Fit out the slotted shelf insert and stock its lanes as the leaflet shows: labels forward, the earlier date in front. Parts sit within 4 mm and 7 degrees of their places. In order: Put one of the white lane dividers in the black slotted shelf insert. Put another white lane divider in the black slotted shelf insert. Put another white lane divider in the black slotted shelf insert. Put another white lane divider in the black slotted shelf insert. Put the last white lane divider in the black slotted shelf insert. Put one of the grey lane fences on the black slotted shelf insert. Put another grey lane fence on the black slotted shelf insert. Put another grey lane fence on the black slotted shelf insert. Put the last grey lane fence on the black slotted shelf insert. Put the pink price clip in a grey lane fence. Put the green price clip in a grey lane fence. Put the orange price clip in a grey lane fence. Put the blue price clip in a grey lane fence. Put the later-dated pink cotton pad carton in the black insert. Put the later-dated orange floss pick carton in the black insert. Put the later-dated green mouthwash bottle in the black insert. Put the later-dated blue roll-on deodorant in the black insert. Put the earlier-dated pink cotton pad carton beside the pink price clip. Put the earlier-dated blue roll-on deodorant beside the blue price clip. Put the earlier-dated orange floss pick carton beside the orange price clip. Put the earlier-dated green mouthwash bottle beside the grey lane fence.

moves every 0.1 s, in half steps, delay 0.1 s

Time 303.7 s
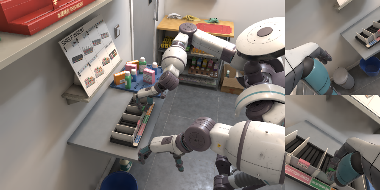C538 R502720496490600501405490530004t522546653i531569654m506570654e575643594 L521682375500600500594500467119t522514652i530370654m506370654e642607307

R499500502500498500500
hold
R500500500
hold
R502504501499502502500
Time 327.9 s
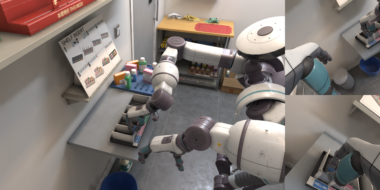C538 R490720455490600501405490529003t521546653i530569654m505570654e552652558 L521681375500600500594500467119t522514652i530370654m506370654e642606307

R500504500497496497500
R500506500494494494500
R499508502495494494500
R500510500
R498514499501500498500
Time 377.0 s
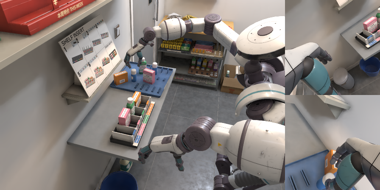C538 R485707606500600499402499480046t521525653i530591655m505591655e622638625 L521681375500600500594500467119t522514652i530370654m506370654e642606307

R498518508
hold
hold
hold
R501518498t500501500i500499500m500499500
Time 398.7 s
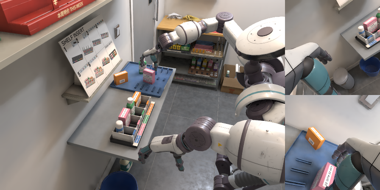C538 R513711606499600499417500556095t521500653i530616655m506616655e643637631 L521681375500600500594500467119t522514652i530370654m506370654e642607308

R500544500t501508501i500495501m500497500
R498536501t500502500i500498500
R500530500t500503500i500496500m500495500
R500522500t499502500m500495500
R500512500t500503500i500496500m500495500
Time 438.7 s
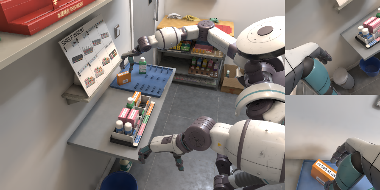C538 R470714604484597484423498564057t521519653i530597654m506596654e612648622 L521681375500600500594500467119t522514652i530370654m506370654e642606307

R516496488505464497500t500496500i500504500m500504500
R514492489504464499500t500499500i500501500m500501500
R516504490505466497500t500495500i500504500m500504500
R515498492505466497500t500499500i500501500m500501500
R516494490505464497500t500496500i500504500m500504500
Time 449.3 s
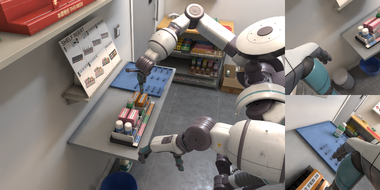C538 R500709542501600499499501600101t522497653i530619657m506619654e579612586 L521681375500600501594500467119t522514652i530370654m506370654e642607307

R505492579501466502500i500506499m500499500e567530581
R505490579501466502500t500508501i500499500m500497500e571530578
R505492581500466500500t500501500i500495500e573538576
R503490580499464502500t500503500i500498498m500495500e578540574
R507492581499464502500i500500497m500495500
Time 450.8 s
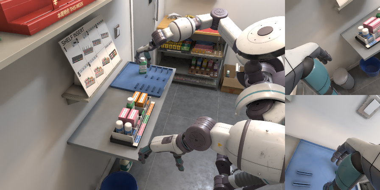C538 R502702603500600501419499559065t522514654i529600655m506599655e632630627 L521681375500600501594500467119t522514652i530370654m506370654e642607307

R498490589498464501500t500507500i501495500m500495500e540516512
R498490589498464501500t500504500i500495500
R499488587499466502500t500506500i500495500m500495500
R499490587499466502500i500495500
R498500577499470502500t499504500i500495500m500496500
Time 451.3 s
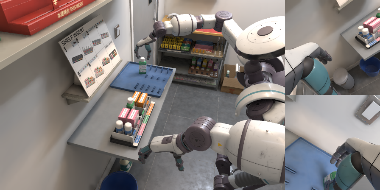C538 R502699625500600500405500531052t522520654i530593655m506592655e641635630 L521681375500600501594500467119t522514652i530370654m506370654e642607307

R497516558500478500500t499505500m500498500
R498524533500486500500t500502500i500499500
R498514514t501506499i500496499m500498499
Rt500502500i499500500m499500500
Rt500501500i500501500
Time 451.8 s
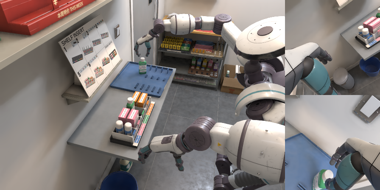C538 R501702638499600499401500514041t521527653i530587654m506588654e641640631 L521682375500600500594500467119t522514652i530370654m506370654e642607307

Rm500501500
R500502500e502492499
R500518500t500501500i500499500m500499500
R500534500t500502500m500499500
R502546501i500501500m500501500
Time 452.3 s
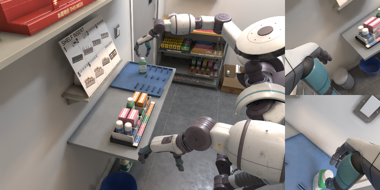C538 R501702638499600499401499514040t521528653i530588654m506588654e641639631 L521681375500600500594500467119t522514652i530370654m506370654e642606307

R500538500t500507499i500497500m500499500
R500528500t500501500i500499500
R500520500t500503500i500496500m500496500
R500510500t500503500i500496500m500496500
Ri500496500m500495500
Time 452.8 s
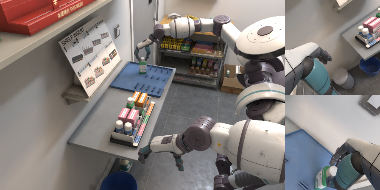C538 R501711638499600499401499514034t522532653i530586654m506586654e641643631 L521682375500600500594500467119t522514652i530370654m506370654e642606307

Rt500504500i500496500m500496500
Rt500499500i500496500m501500500
Rt500502500i500498500m500499500
Rt501512497i500494498m500496499
Rt502520494i500489496m500493497
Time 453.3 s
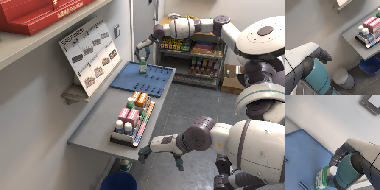C538 R501711638499600499401499514028t522534653i530581655m506583654e641643631 L521682375500600500594500467119t522514652i530370654m506370654e642606307

R500488500t501516495i500491497m500495498
R501466498t501515496i499490498m500494498e501484498
R499448477500496500500t501516496i499490497m500493498
R495444440500488500500t501518495i499488497m501492498
R494450408500480500500t502521494i500486496
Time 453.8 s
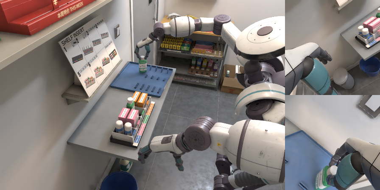C538 R501706637499600499401499514024t522536653i530580654m505582654e641641631 L521682375500600500594500467119t522514652i530370654m506370654e642607307

R494456396500476500500t502522493m501492497e493482496
R493460393500476500500e489480495
R493460393500476500500e483478493
R493458391500476500500e481480492
R495460392498476499500e478480491
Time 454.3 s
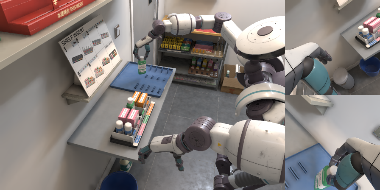C538 R500695612499600500400499495024t522537653i530580654m506582654e639636630 L521681375500600500594500467119t522514652i530370654m506370654e642606307

R494460389498476499500e474480490
R493460391498476499500e468480488
R495460392498476499500e469476486
R495462394498476499500e465478485
R495460394500476500500e463480485
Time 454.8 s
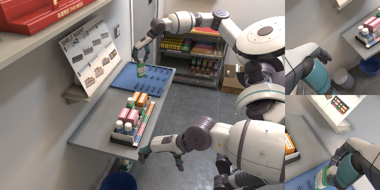C538 R499686585499600500403499474024t522537653i530580654m506581654e633631627 L521682375500600500594500467119t522514652i530370654m506370654e642606307

R495460394500476500500e460476482
R495462394500478500500e456474478
R495462394498476499500e456478478
R493464391498476499500e451478475
R493466391498476499500e448478472
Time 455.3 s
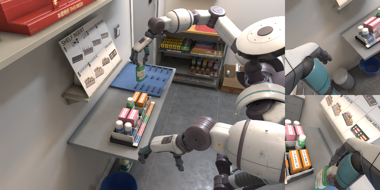C538 R498676558499600500411499455024t522537653i530580654m506581654e623625622 L521682375500600500594500467119t522514652i530370654m506370654e642606307

R493470391500476500500e445478469
R495472392500476500500e447482469
R496478390498476499500e441486466
R493482391498476499500e440488463
R491484391498474499500e437488458
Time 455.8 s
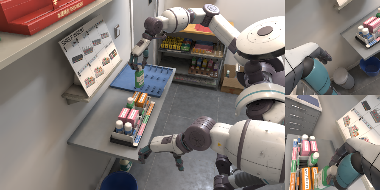C538 R497670531499600500422500437024t522537653i530580654m506581654e609620614 L521682375500600500594500467119t522514652i530370654m506370654e642606307

R491488391500476500500e436490456
R494502396500478500500e439500459
R496522409498480501500e448506465
R497546432498484499500
R499560462498490499500
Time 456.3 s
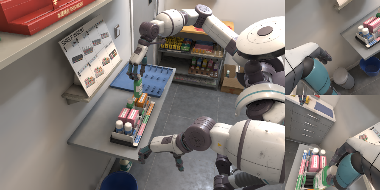C538 R496669504500600500437500423024t522537653i530580654m506582654e593618603 L521682375500600500594500467119t522514652i530370654m506370654e642606307

R500572485e484530499
R501572498e494528506
R502564501e494524505
R502554501e494524505
R500538500e497516503
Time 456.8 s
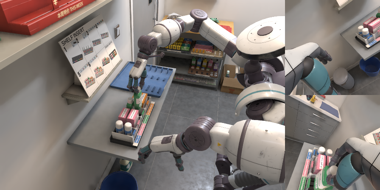C538 R495686499500600499440500420024t522537653i530580654m506581654e589625602 L521681375500600500594500467119t522514652i530370654m506370654e642606307

R500518500
hold
hold
hold
hold
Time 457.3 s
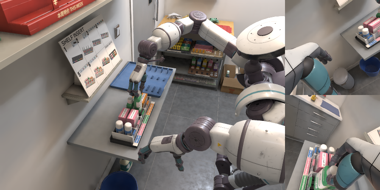C538 R496691499500600499440499420024t522537653i530580654m506582654e588627603 L521681375500600500594500467119t522514652i530370654m506370654e642607307

R500522500499498504500
R502544501496498505500
R501564502
R499562502e495522503
R500552500e496514501
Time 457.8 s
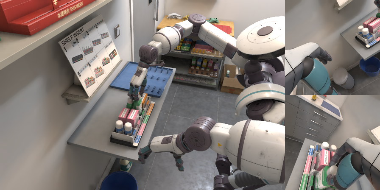C538 R495700499498600497441497420024t522537653i530580654m506581654e588632604 L521681375500600500594500467119t522514652i530370654m506370654e642607307

R501534498t501516496i499490497m500493498
R501518498t500505499i500496499m500498499
R502508499t500499500i500501500m500501500
R502504501
Ri500501500m500501500
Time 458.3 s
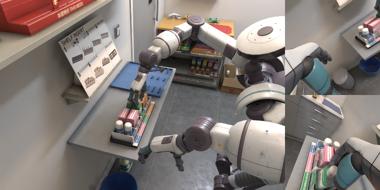C538 R495707499498600497441497420027t522535653i530581655m506583655e587634604 L521681375500600500594500467119t522514652i530370654m506370654e642606307

Rt500499500
Rt500497500i500503500m500503500
Rt500494500i500505500m500505500
Ri500506500
Ri500503500m500502500
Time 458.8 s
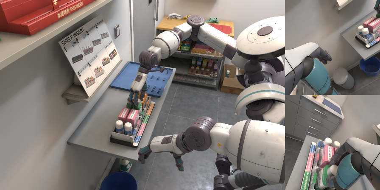C538 R495707499498600497441497420036t522531653i530586655m506587655e587635604 L521682375500600500594500467119t522514652i530370654m506370654e642606307

R500488500t500499500
R500468500m500499500
R502450507t500499500m500500499
R507446517500504500500e522476511
R518456539500508500500t500496500i499503500m500503500e537476522
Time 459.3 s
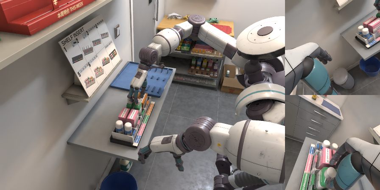C538 R496701500498600497441497420039t522529653i530588655m506588654e588633605 L521682375500600500594500467119t522514652i530370654m506370654e642606307

R530472561500512500500e556482536
R538486581501516498500t500496500i500503500m500503500e572490547
R541490586501516498500t500496500i500503500m500503500e574494545
R541490586501516498500m500503500e578496545
R540492583501516498500t500496500i500504500m500504500e576500540
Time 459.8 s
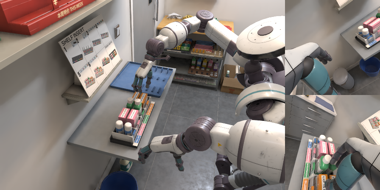C538 R504695517498600498432497427049t522523653i530592655m505592654e602629614 L521681375500600501594500467119t522514652i530370654m506370654e642606307

R540492583501516498500e578502538
R540490583502516499500t500495500i500505500m500505500
R542490584502516499500t500498500i500502500m500502500
R542490582501516498500t500495500i500505500m500505500e579510530
R540488583501516498500t500498500i500502500m500502500e576508525
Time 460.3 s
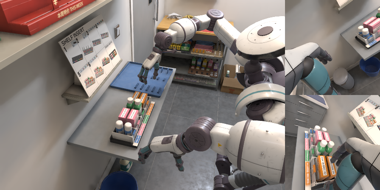C538 R514693538498600499422498438059t521518653i530598655m505598654e622630624 L521682375500600501594500467119t522514652i530370654m506370654e642607307

R540490583501516496500t500495500i500505500m500505500e577508523
R535500571501514496500t500498500i500502500m500502500e565516520
R524514551501510498500t500495500i500504500m500504500e546518514
R514522529502506499500i500503500e525512508
R505516512e508504502
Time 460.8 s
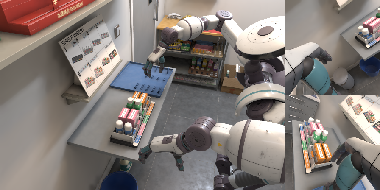C538 R522693555499600499415499447070t521513653i530603655m505603654e640634630 L521681375500600501594500467119t522514652i530370654m506370654e642607307

Re502498501
R499500498500500500500
hold
hold
hold
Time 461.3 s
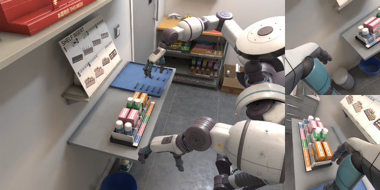C538 R522694556499600499415499448073t521511653i530605655m505604654e641634630 L521682375500600500594500467119t522514652i530370654m506370654e642606307

hold
hold
hold
hold
hold
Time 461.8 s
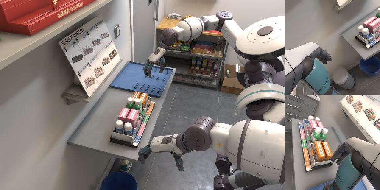C538 R522694556499600499415499448073t521511653i530605655m505604654e641634630 L521682375500600500594500467119t522514652i530370654m506370654e642606307

done
